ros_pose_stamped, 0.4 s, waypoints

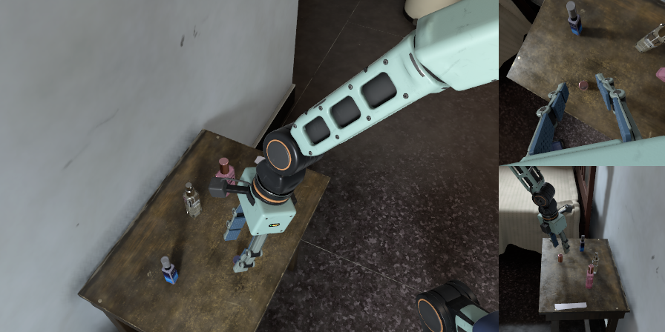R 337 552 598, 2 33 -94, 100 -2 1, 55. Camera -27 632 1350, 57 -17 -80, -31 -95 -2
pose: {position: {x: 0.3370, y: 0.5519, z: 0.5984}, orientation: {x: -0.702, y: -0.692, z: -0.124, w: 0.113}}
gripper: {position: 0.0548}

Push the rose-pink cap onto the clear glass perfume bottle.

pose: {position: {x: 0.3364, y: 0.5512, z: 0.5441}, orientation: {x: -0.702, y: -0.692, z: -0.126, w: 0.114}}
